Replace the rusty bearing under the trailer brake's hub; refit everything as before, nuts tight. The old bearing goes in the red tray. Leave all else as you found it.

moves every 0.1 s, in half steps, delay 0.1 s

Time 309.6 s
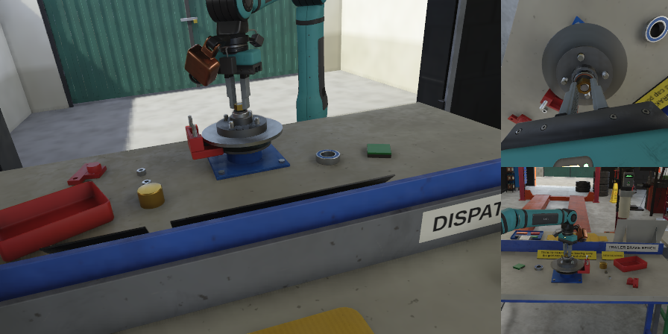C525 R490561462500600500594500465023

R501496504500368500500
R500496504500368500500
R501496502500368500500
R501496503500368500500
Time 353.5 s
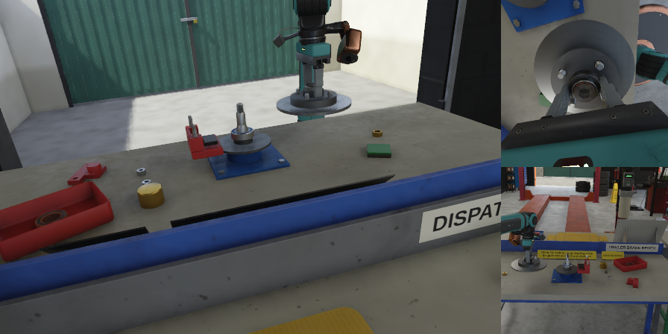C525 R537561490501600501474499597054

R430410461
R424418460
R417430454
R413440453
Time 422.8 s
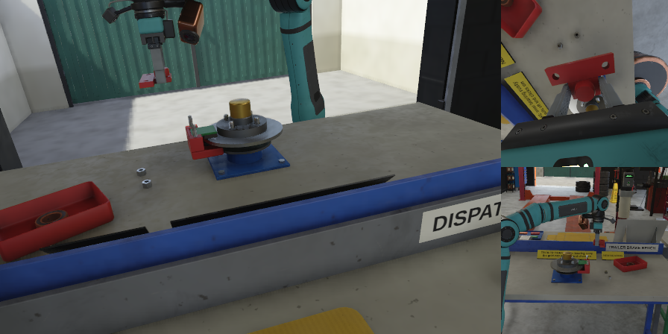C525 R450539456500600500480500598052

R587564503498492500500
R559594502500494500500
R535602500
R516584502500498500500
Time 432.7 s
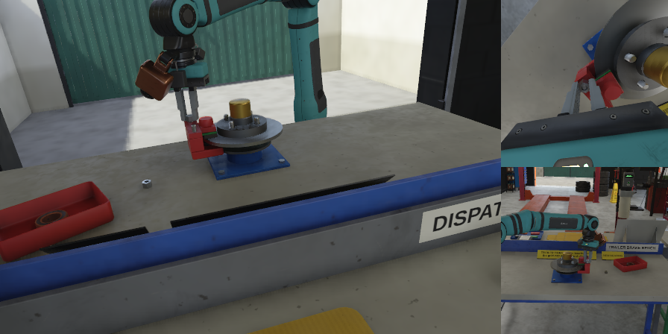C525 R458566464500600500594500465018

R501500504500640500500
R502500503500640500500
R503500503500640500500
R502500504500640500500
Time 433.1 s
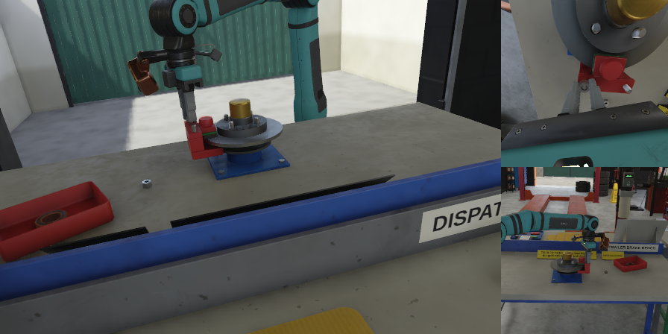C525 R458566464500600500546500411018

R501500503500640500500
R502500502500640500500
R502500502500640500500
R502500501500638500500
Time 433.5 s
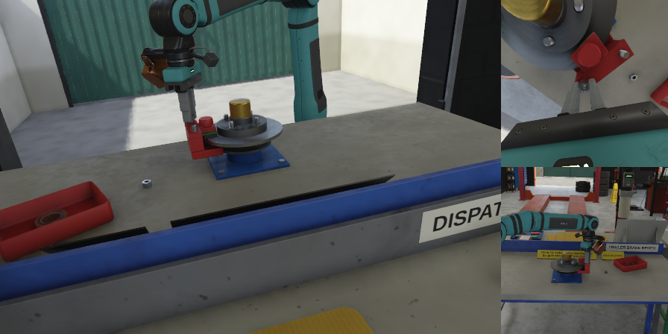C525 R458566464500600500465500406018

R501500502500626500500
R501500502500608500500
R502500501500572500500
hold
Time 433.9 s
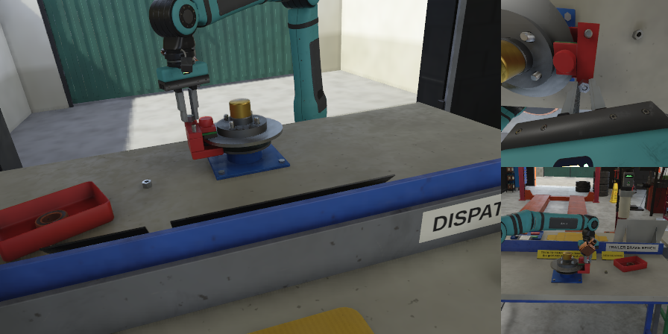C525 R458566464500600500412500453018

hold
hold
hold
R502500501500500500511
hold
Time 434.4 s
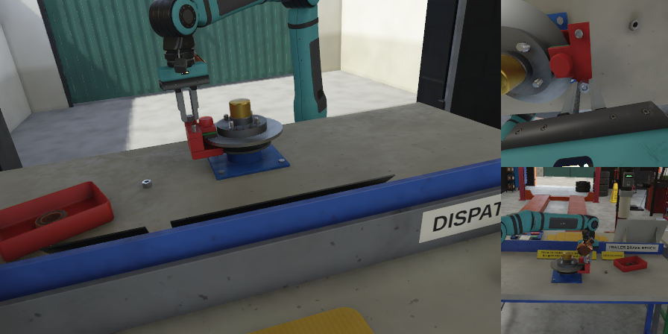C525 R458566464500600500408500461018

hold
hold
R500496504498478499500
R500496504498434499500
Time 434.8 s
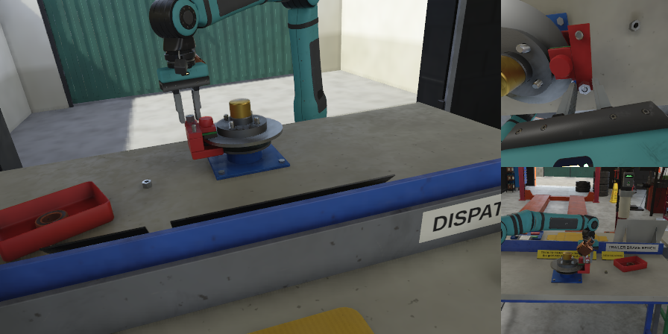C525 R459567464500600500408500461029

R501496503500394500500
R501496503499374502500
R502498501499368502500
R500498503500368500500
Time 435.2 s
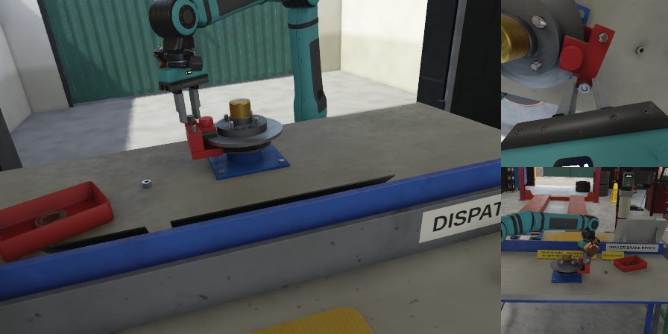C525 R459567464500600500438500421029

R502496504500368500500
R501496502500368500500
R502496504498368500500
R500496502498368500500
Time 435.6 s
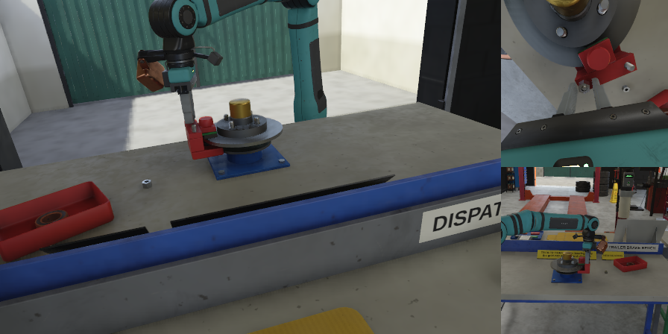C525 R459567464500600500513500401029

R501498503498368499500
R501496503500368500500
R500498503499368501500
R500496503498368501500
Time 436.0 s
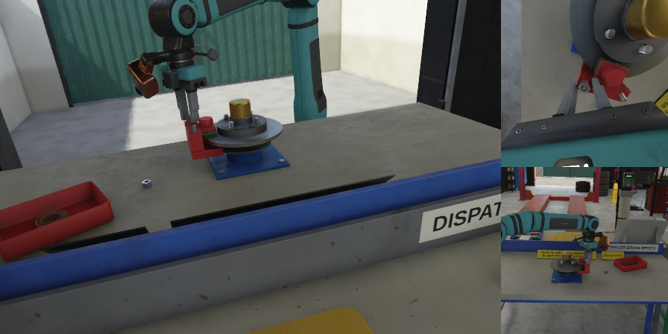C525 R459567464501600500580500440029

R502496504498368501500
R501496504500368500500
R500496504500368500500
R500498502500368500500
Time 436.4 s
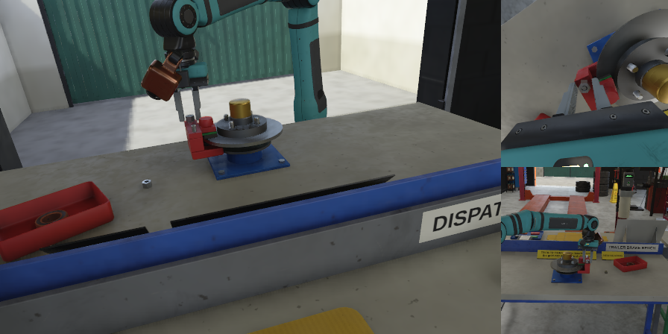C525 R459566464500600500599500515029

R499498502500368500500
R502498501500368500500
R500496503500380500500
R501496502500400500500
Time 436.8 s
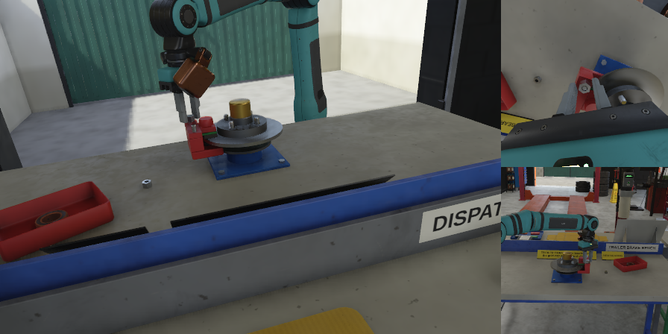C525 R458566464500600500558500581029

R502496504500432500500
R501498502500464500500
hold
R500498502
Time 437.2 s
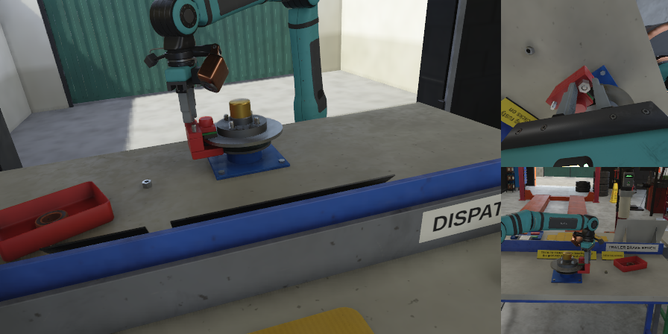C525 R459566464500600500513500599029

R500496504500500498471
R502496504
hold
hold
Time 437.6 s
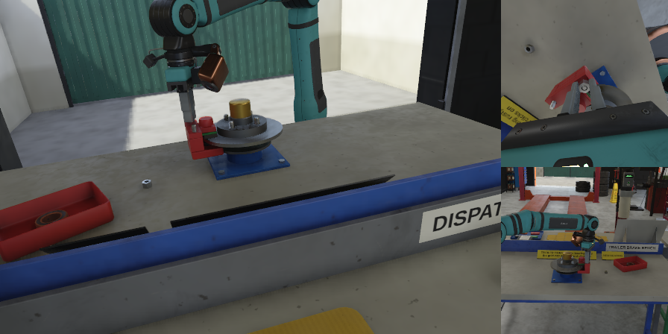C525 R458566464500600500512500599018

R500498502500524500500
R500498502500566500500
R500498502500606500500
R501498502500626500500
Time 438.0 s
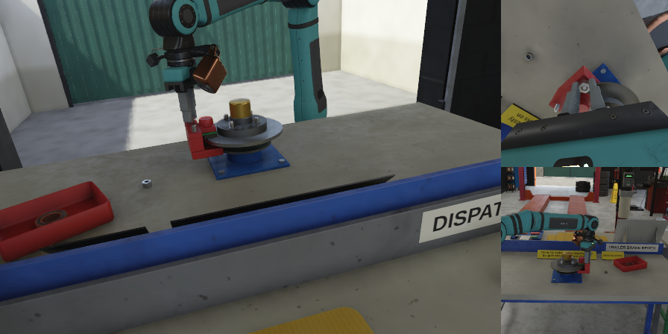C525 R458566464500600500534500594018

R501498502500632500500
R501498502500632500500
R500498503500632500500
R501498503500632500500
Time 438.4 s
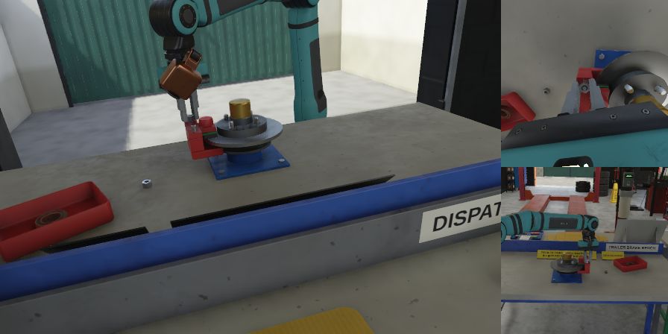C525 R458566464500600500590500543018

R501498503500632500500
R502498502500632500500
R500498502500632500500
R501498502500632500500
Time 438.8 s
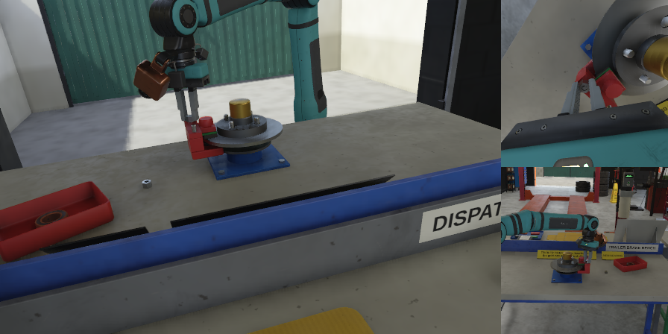C525 R458566464500600500594500465018

R501498502500634500500
R501498502500634500500
R500498503500632500500
R501498503500632500500
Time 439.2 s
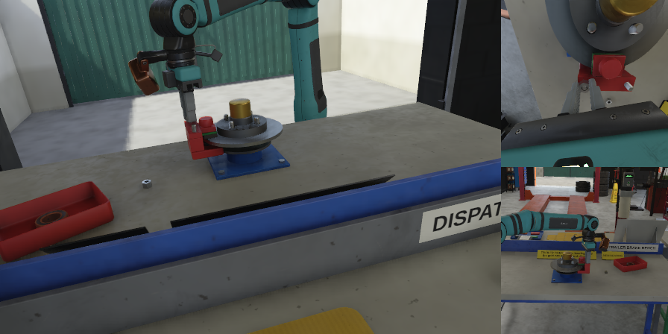C525 R458566464500600500540500408018

R501498503500632500500
R502498502500632500500
R500498502500632500500
R501498502500632500500
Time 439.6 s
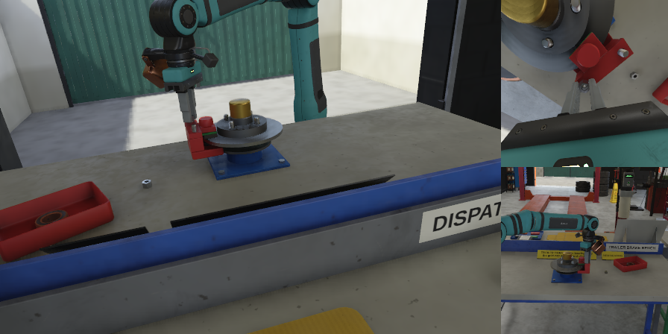C525 R458567464500600500463500407018

R501498502500620500500
R500498503500600500500
R500498503500568500500
R501498503500536500500
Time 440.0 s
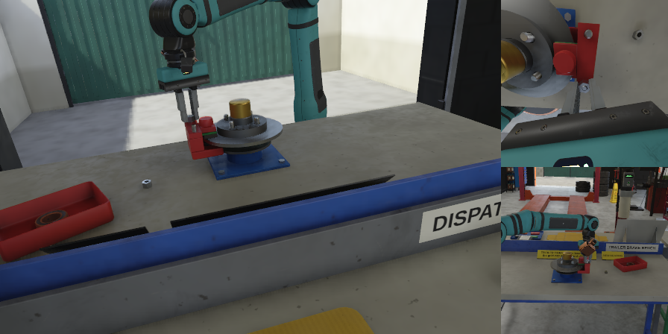C525 R458567464500600500412500452018

hold
hold
hold
R501498503500500500511
hold
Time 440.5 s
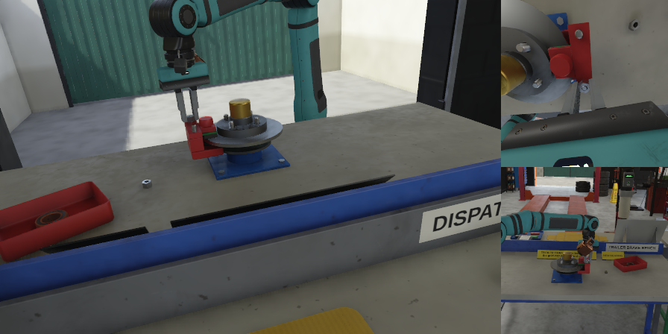C525 R458567464500600500408500461018

hold
R501496503
R501496503500492500500
R501496503498456499500
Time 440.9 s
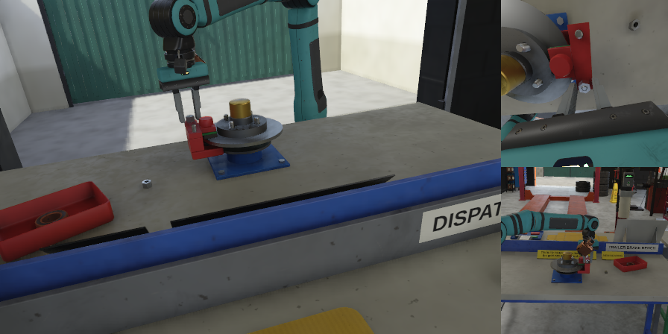C525 R458567464500600500408500461029

R501498503498414499500
R501498503500382500500
R500498503499370502500
R500496503499366501500
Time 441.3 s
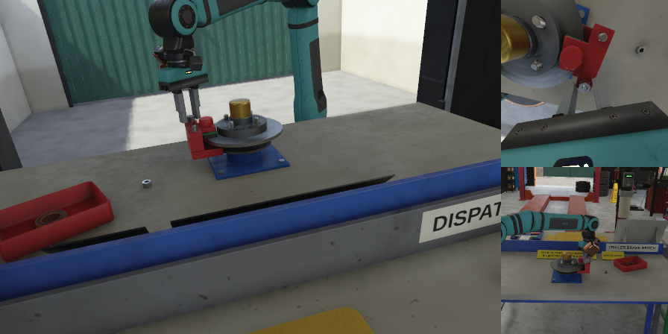C525 R458567464501600500438501422029

R499496503498366501500
R501496502500368500500
R502498502500368500500
R502498502500368500500
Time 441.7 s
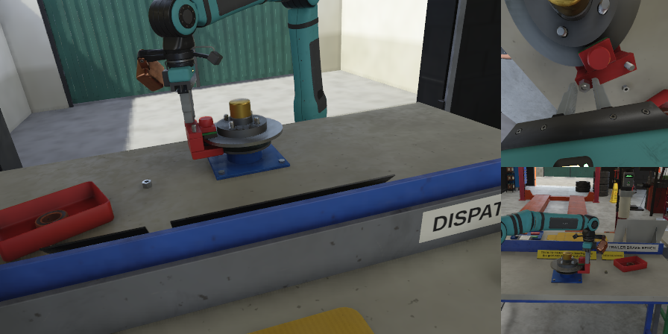C525 R458567464500600500523500403029

R501498504498368500500
R500496504497368501500
R500496503497368500500
R501496501499368501500
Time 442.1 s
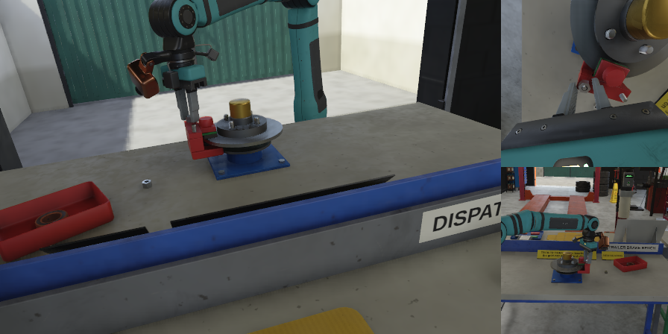C525 R458567464500600500580500440029

R501498502500368500500
R501498502500368500500
R501498504500368500500
R500498504500368500500
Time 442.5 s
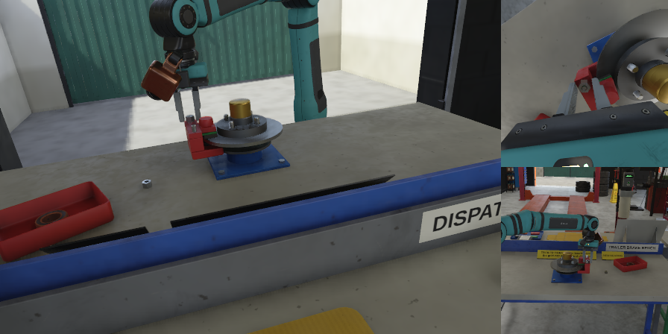C525 R458567464500600500599500516029

R501498502500368500500
R501498503500368500500
R502496501500372500500
R500496503500390500500
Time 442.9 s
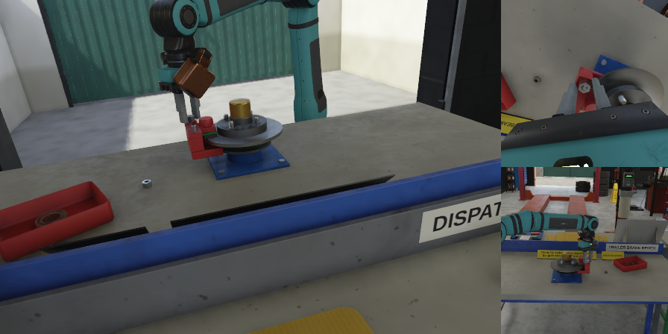C525 R459567464500600500550500587029

R499496503499414498500
R501498502499450498500
R500498502500476500500
hold
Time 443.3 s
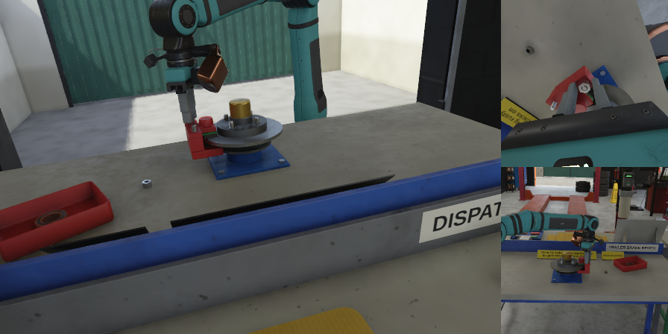C525 R458567464500600500514500599029

R501498504500500500471
hold
hold
hold
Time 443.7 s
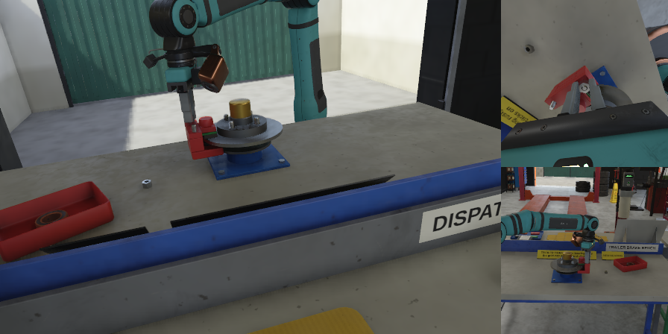C525 R458567464500600500513500599018

R500496502500508500500
R500496502500544500500
R500498502500586500500
R500498502500618500500
R501498502500630500500
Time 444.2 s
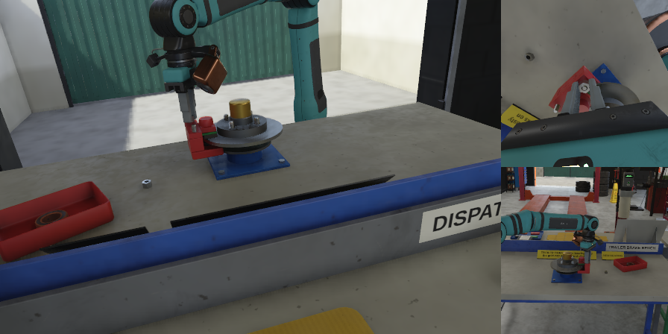C525 R458567464500600500534500594018

R501498502500632500500
R500498503500632500500
R500498503500632500500
R501498503500632500500
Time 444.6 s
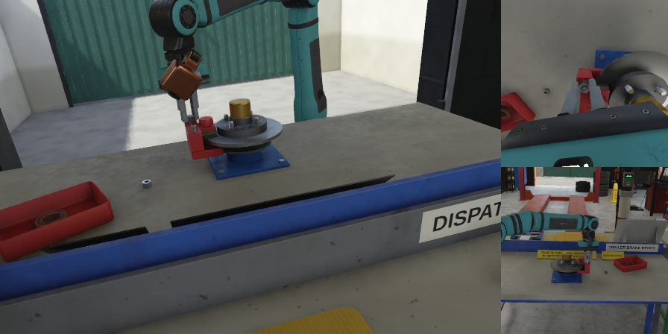C525 R458567464500600500590500543018

R501498502500632500500
R502498502500632500500
R500498502500634500500
R501498502500634500500
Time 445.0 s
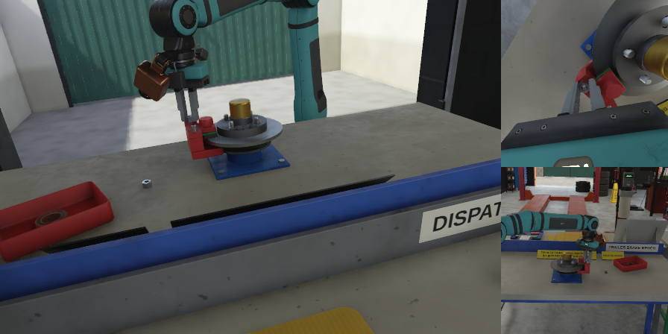C525 R458567464500600500594500465018

R501498502500632500500
R500498503500632500500
R500498503500632500500
R501498503500632500500
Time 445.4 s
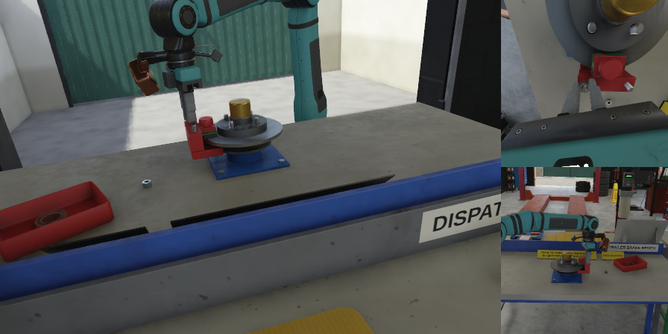C525 R458567464500600500540500408018

R502498502500632500500
R500498502500632500500
R500498502500632500500
R501498502500628500500
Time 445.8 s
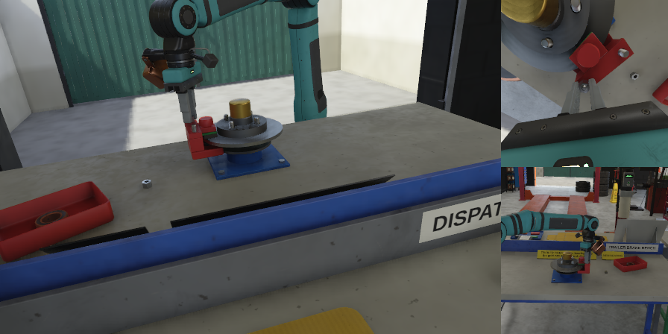C525 R458567464500600500463500407018

R501498502500610500500
R500498503500586500500
R500498503500552500500
hold
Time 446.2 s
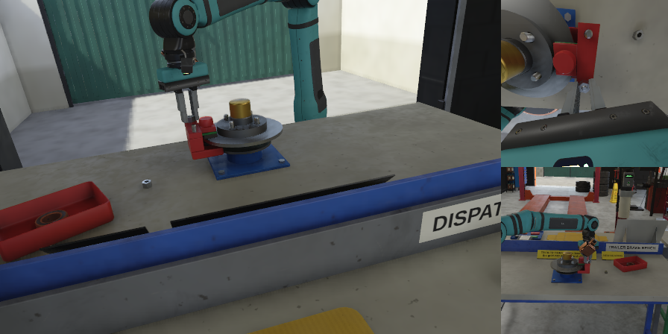C525 R458567464500600500412500452018

hold
hold
hold
R501496503500500500511
hold
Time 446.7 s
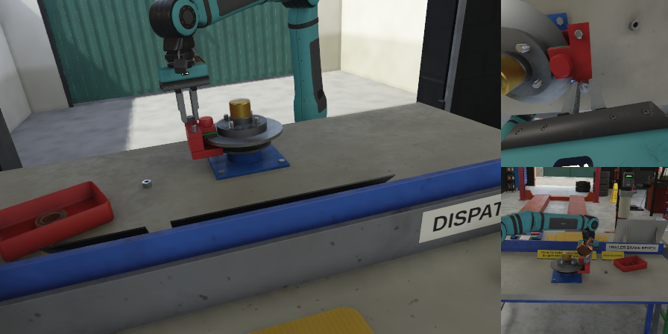C525 R458567464500600500408500462018

hold
R501498503
R501498503500476500500
R501498503500434500500
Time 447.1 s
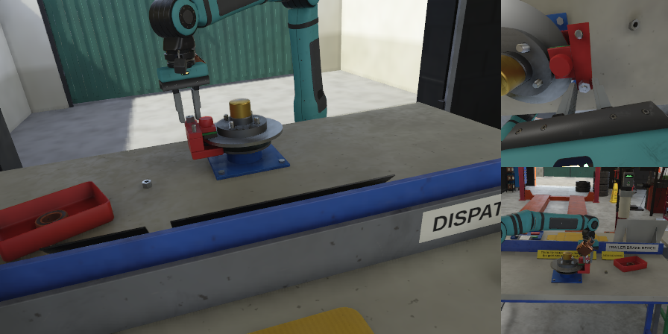C525 R458567464500600500408500461029

R501498503500394500500
R501498503500374500500
R500496503499368502500
R501496502498368501500
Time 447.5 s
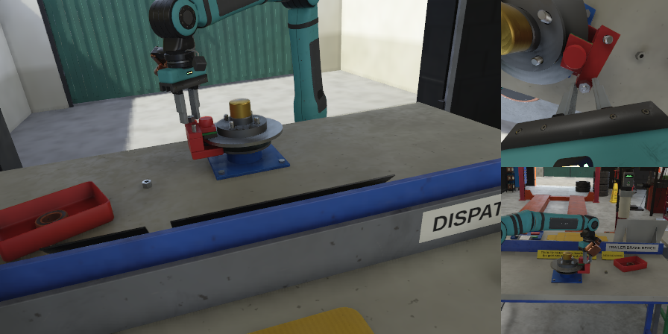C525 R458567464500600500446501416029

R502496504498366501500
R501498502500368500500
R500498502500368500500
R500498502500368500500
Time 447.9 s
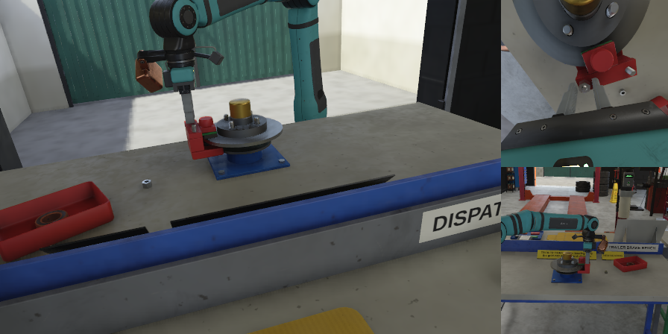C525 R458567464500600500523500403029

R501498503498368499500
R502496504498368499500
R502496504500368500500
R501496504498368501500
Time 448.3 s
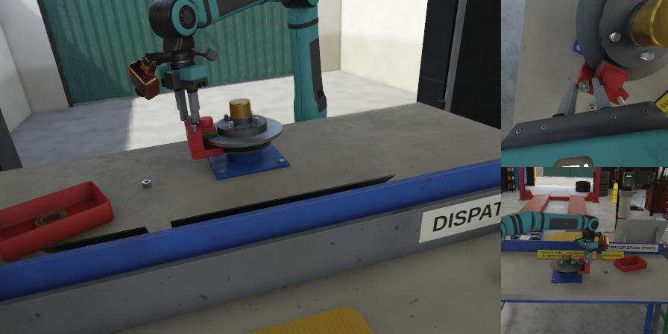C525 R459567464500600500586500448029

R499498503498368501500
R500498502500368500500
R500498502500368500500
R502498502500368500500
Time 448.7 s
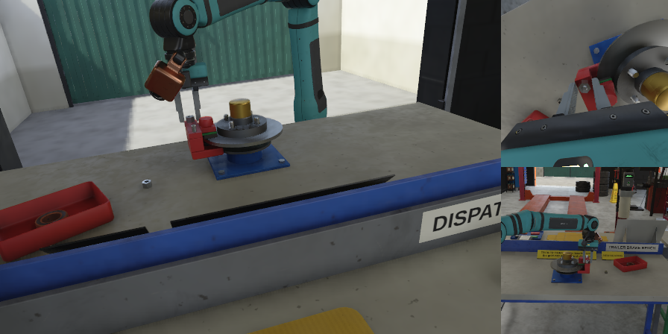C525 R458567464500600500597500525029

R501496503500368500500
R501496503500368500500
R500496503500380500500
R500498503499400498500
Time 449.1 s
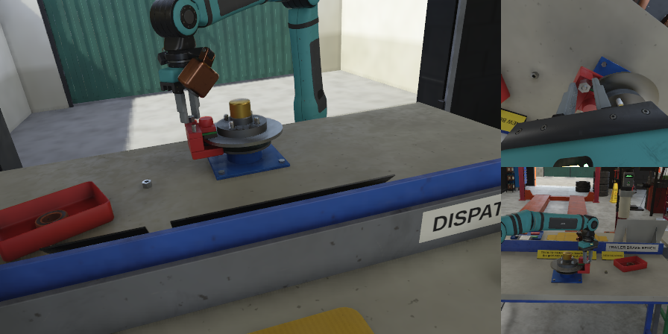C525 R459567464500600500550500587029

R501498502499432498500
R501498502500464500500
hold
hold
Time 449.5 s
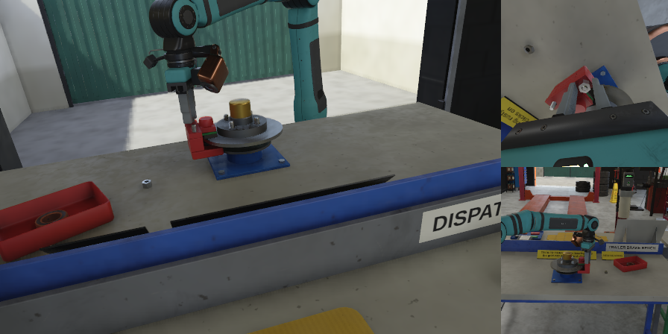C525 R458567464500600500513500599029

R500498504500500500471
hold
hold
hold
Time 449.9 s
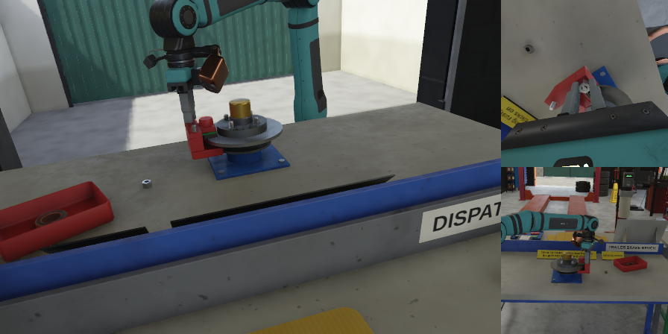C525 R458567464500600500512500599018

R502496502500526500500
R502496502500570500500
R502498502500612500500
R501498502500632500500
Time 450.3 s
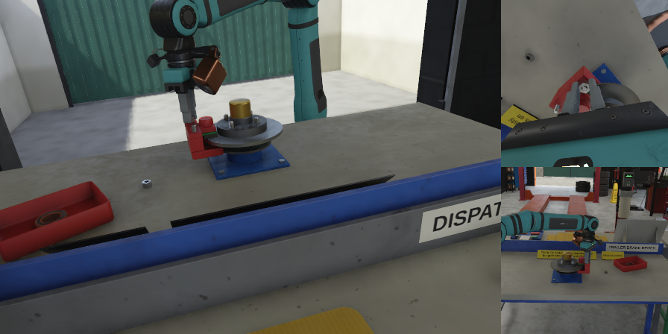C525 R458567464500600500535500594018

R501498502500636500500
R501498502500638500500
R500498503500638500500
R501498503500638500500
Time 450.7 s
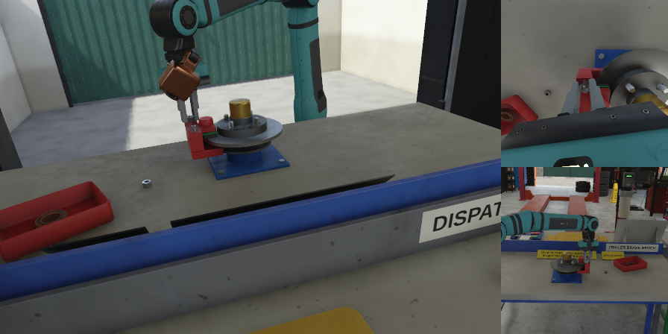C525 R458567464500600500592500538018

R501498502500638500500
R502498502500638500500
R500498502500638500500
R501498502500638500500
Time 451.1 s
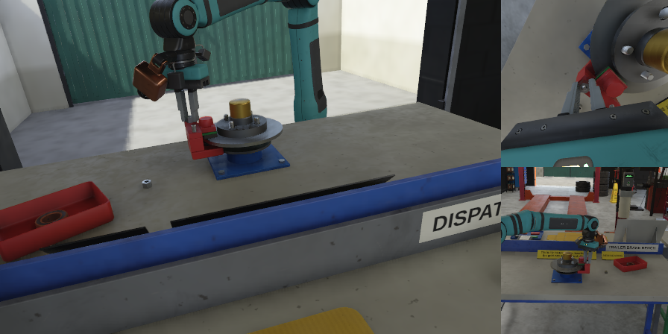C525 R458567464500600500590500457018

R501498502500638500500
R500498503500638500500
R500498503500638500500
R501498503500640500500
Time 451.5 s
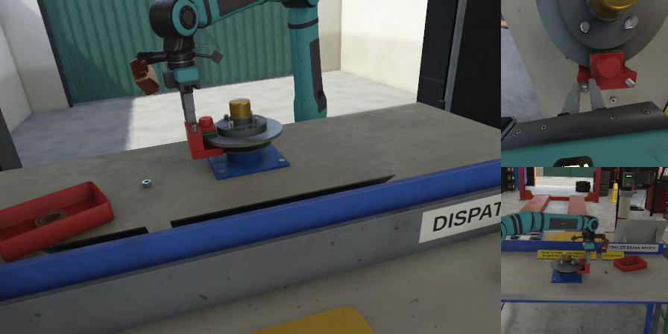C525 R459567464500600500530500404018

R502498502500640500500
R500498502500640500500
R500498502500638500500
R501498502500638500500
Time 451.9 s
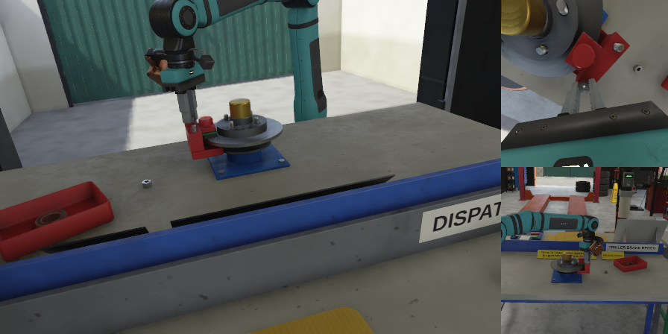C525 R459567464500600500448500414018

R500498503500630500500
R500496503500616500500
R501496503500602500500
R501496503500592500500
